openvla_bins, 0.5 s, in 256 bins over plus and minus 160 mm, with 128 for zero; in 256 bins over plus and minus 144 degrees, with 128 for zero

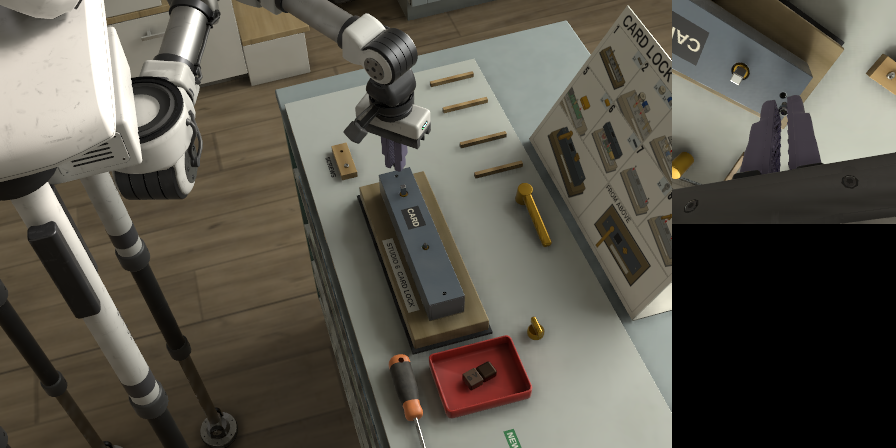R 99 -105 1419, 9 63 77, -86 -35 39, 8. Base. Camera 2013, -10 -63 -77

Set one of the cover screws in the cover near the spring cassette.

129 133 133 127 128 129 0 128 128 128
